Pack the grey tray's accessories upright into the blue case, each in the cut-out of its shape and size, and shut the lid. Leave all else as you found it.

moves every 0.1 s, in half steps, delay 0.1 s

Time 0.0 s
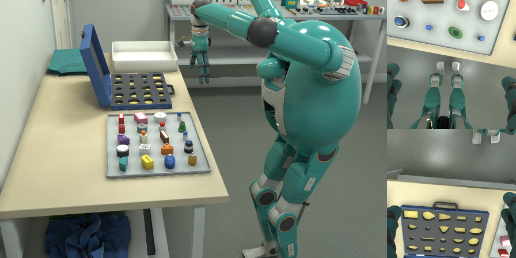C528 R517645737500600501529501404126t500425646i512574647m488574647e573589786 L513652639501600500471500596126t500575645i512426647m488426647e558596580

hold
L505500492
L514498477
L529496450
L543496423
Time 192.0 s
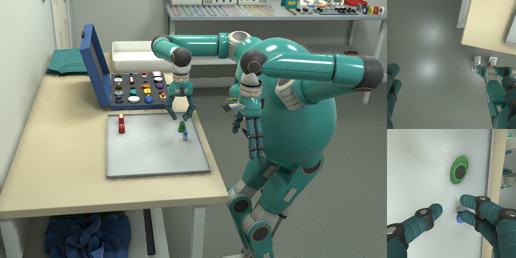C528 R498692625499600502599501517022t500480646i512519647m488519647e476645697 L545661526500600500471500596126t500575645i512426647m488426647e620606524

R517516461
R509516481
R504508494
hold
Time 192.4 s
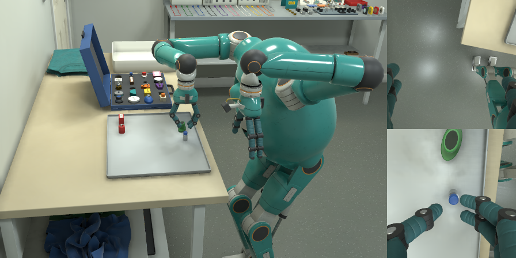C528 R501695617499600501599501517022t500480646i512519647m488519647e477647686 L545661526500600500471500596126t500575645i512426647m488426647e620606525

hold
R500508500
R500518500
R500530500
R500536500
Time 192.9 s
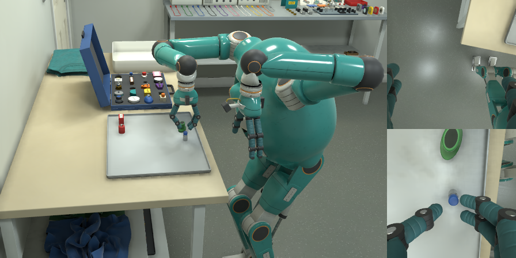C528 R501697617499600501599501517022t500480646i512519647m488519647e477649686 L545661526500600500471500596126t500575645i512426647m488426647e620606525

R500530500
R500520500
hold
R500502500
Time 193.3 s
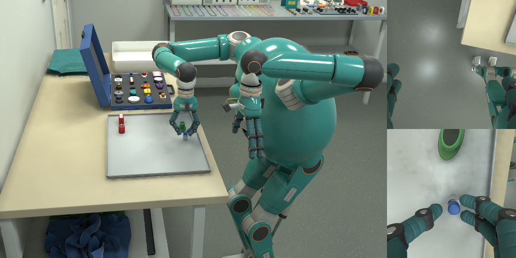C528 R501703617499600501599501517022t500480646i512519647m488519647e477651687 L545661526500600500471500596126t500575645i512426647m488426647e620606525

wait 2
Rt500505500i500495500m500495500
hold
Rt500505500i500495500m500495500
Rt500505500i500494500m500495500
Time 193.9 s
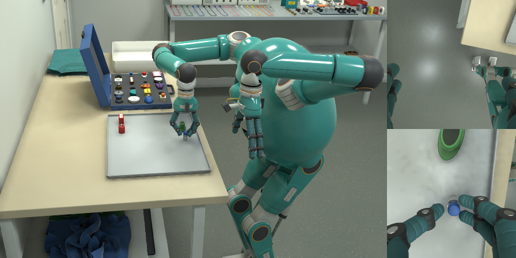C528 R501703617499600501599501517014t500484646i512515647m488515647e477651687 L545661526500600500471500596126t500575645i512426647m488426647e620606525

Rt500505500i500494500m500495500
Rt500505500i500494500m500495500
Rt500500499i500499500m500497500
Rt500504498i500497498m500498499
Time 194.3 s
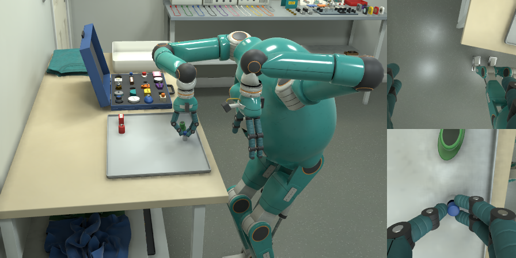C528 R501703617499600501599501517007t500487646i512511648m488511647e477651687 L545661526500600500471500596126t500575645i512426647m488426647e620606525

Rt500507497i500494497m500496498
Ri500495498
Rt500505498i500496498m500497498
hold
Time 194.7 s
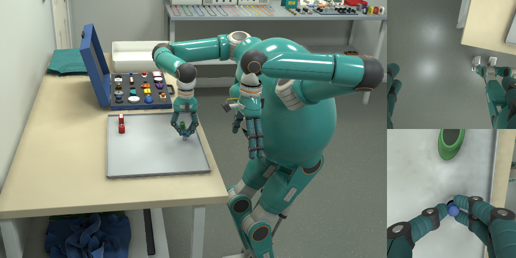C528 R501703617499600501599501517005t500488645i512511647m488511647e477651687 L545661526500600500471500596126t500575645i512426647m488426647e620606524

hold
R500482500i500497499
R498462506
R490442527
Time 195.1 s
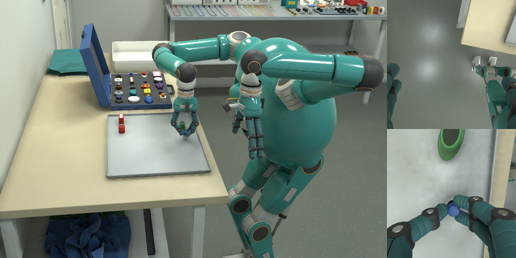C528 R501702617499600501599501517006t500488645i512511646m488511646e477651687 L545661526500600500471500596126t500575645i512426647m488426647e620606524

R481430551
R469436582
R461454607e498452614
R456474619t500505498i500495498e509452634
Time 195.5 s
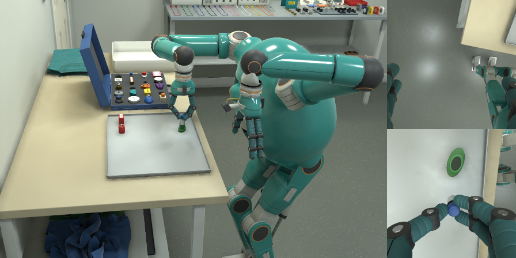C528 R497688627499600501599501517006t500488645i512511647m488511646e476643697 L545661526500600500471500596126t500575645i512426647m488426647e620606525

R454484621500500498500t500506498m500495499e521472639
R456494621t500505498e533490636
R456500623
R454500623t500506498m500495498
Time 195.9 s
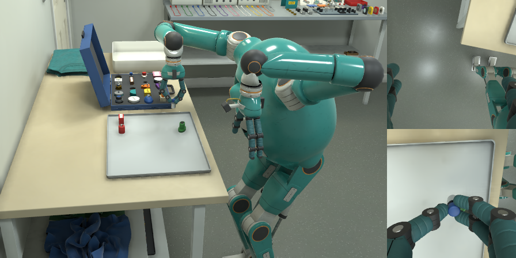C528 R487684657500600500599500517005t500488645i512511646m488511647e483636734 L545661526500600500471500596126t500575645i512426647m488426647e620606525

R454500623t500505498m500496498
R454500621t500504499i500497499
R454500621500500498500m500497499
R452500623
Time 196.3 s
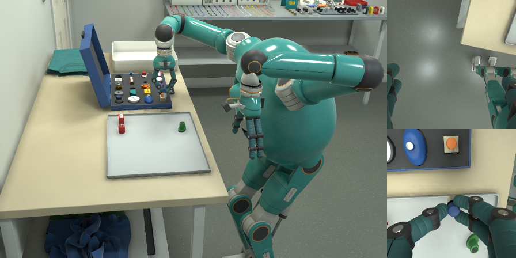C528 R478684680501600500599499517005t500488645i512511646m488511646e494634752 L545661526500600500471500596126t500575645i512426647m488426647e620606525

R452500623
R454500623
R454500623502502500500
R454500621
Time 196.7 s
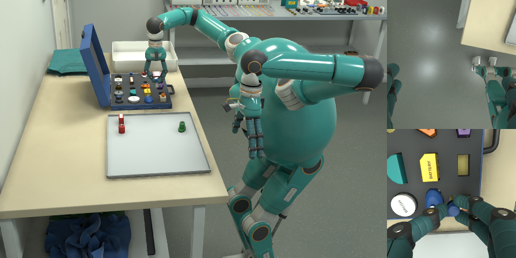C528 R467684710502600500599498516006t500488646i512511647m488511647e514627769 L545661526500600500471500596126t500575645i512426647m488426647e620606525

R454502621
R456508621t500505498i500496499m500496498
R458516617t500506497m500495498
R464530597i500495498
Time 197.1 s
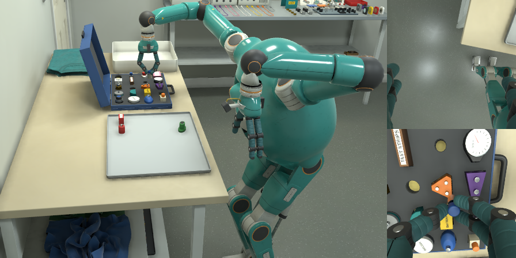C528 R458685733503600500599497516006t500488646i512511647m488511647e521624771 L545661526500600500471500596126t500575645i512426647m488426647e620606525

R473542572
R485542539
R493534517
R498518504t500504499i500497499m500497499
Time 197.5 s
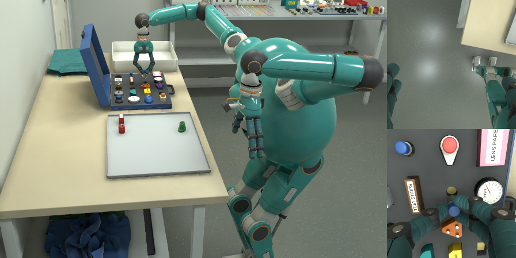C528 R452694749503600500599497516005t500488645i512510647m488511646e521625772 L545661526500600500471500596126t500575645i512426647m488426647e620606525

hold
hold
R500500500
hold
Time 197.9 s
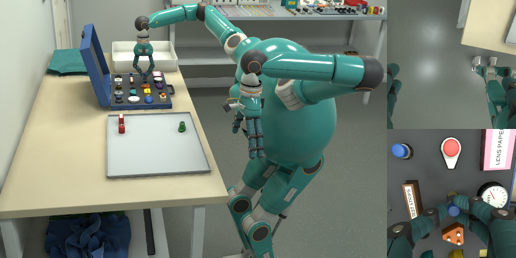C528 R452695749503600500599497516006t500488646i512511647m488511647e521625772 L545661526500600500471500596126t500575645i512426647m488426647e620606525

R500504500
R500506500502500498500
R500508498504500498500
R500508498
R502510498
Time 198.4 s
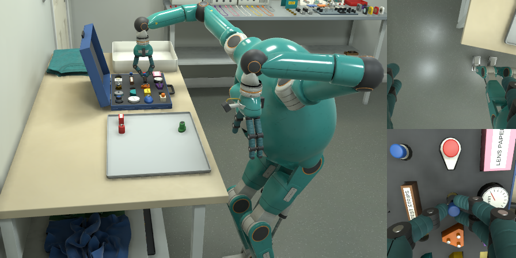C528 R452697749504600502599496516006t500488646i512511647m488511647e520626772 L545661526500600500471500596126t500575645i512426647m488426647e620606525

R502512500
R500510500
R498510500
R500510500
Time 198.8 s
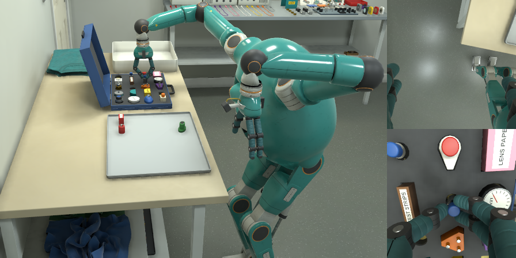C528 R453699749504600502599496516006t500488646i512511647m488511647e520626772 L545661526500600500471500596126t500575645i512426647m488426647e620606525

R500510500
R500510500
R500510500
hold
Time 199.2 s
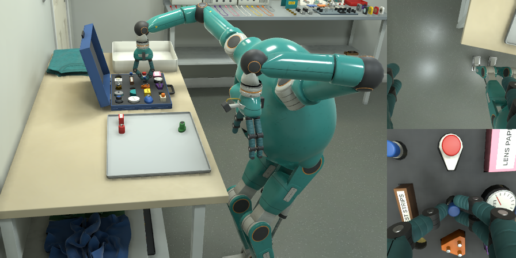C528 R452701749504600502599496516006t500488646i512511647m488511647e519627772 L545661526500600500471500596126t500575645i512426647m488426647e620606525

hold
hold
Rt500502499i500499499m500498499
Rt500501500i500499500m500499500
Rt500498500i500501500m500502500
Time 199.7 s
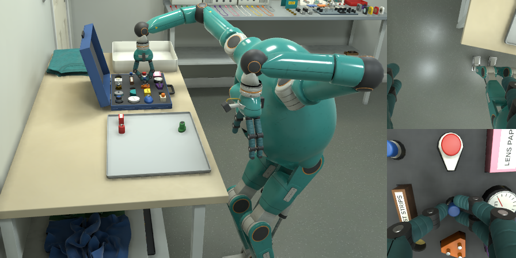C528 R452702749504600502599496516006t500488646i512511647m488511647e519627772 L545661526500600500471500596126t500575645i512426647m488426647e620606525

Rt500497500i500503500m500503500
Rt500496500i500504500m500504500
Rt500492500i500509500m500508500
Rt500491500i500510500m500509500
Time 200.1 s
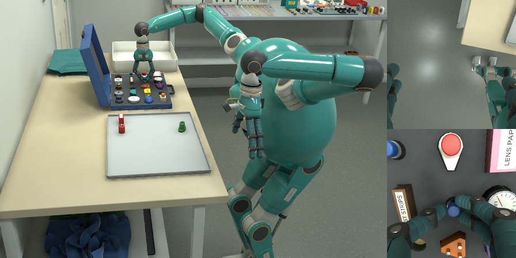C528 R452701749504600502599496516011t500485646i512513647m488514647e519627772 L545661526500600500471500596126t500575645i512426647m488426647e620606525

hold
hold
hold
R500492500
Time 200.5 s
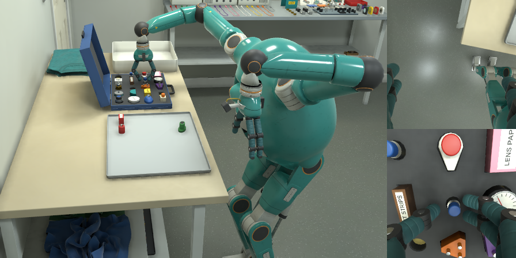C528 R452701749504600502599496516029t500476646i512523647m488522647e519627772 L545661526500600500471500596126t500575645i512426647m488426647e620606525

R500476498
R509462479
R521456449500502500500
R533462418500504500500
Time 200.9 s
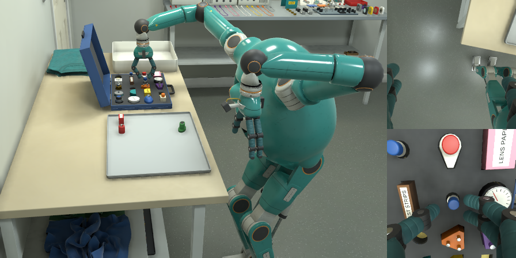C528 R454696746504600502599496515030t500476646i512523647m488523647e521625772 L545661526500600500471500596126t500575645i512426647m488426647e620606525

R541480395500508500500
R546494385500510500500
R548500381500512500500
R548500381498512500500e459520481
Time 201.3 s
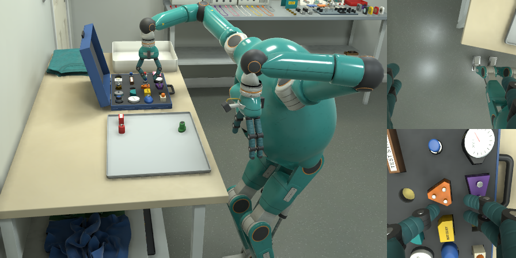C528 R463692724503600503600497509030t500476646i512523647m488523647e517627770 L545661526500600500471500596126t500575645i512426647m488426647e620606525

R546500381498512500500e448520471
R546498381498514500500
R548500381500514500500
R548500381500512500500
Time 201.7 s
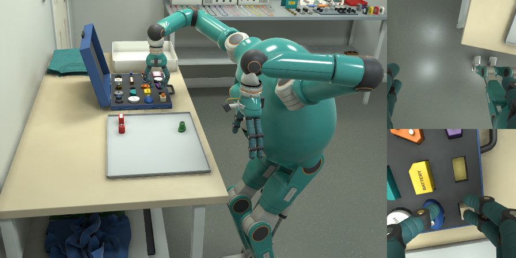C528 R471692701502600502600498501030t500476646i512523647m488523647e508631765 L545661526500600500471500596126t500575645i512426647m488426647e620606525

R548500381498512500500
R546502381498514500500
R546502383498514500500
R548500381500512500500e432520386
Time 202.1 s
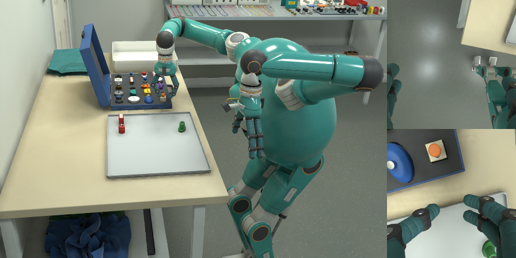C528 R481692676500600502600500492030t500476646i512523647m488523647e491639749 L545661526500600500471500596126t500575645i512426647m488426647e620606525

R548500383500512500500e444510378
R548500381498512500500
R546498383498512500500
R541500395500510500500
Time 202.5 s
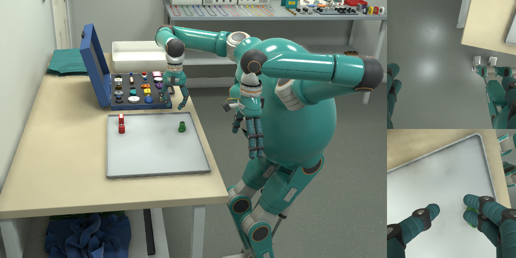C528 R492692650500600502599501483030t500476646i512523647m488523647e478642722 L545660526500600500471500596126t500575645i512426647m488426647e620606525

R536500411
R528502432498502500500
R517504455
R508504475
